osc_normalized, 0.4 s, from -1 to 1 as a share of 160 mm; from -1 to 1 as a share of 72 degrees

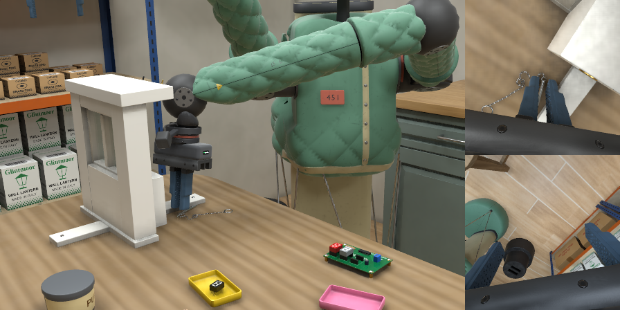R 247 -769 389, 0 0 -100, 0 -100 0, 110. L 681 -432 27, 15 -9 -98, -54 -84 0, 11. Camera 1704 -303 421, -96 -2 -28, -1 100 -4

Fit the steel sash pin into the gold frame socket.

[0.000, 0.000, 0.000, 0.000, 0.000, 0.000, -1.00, 0.004, -0.008, -0.071, 0.000, 0.000, 0.000, 0.80]
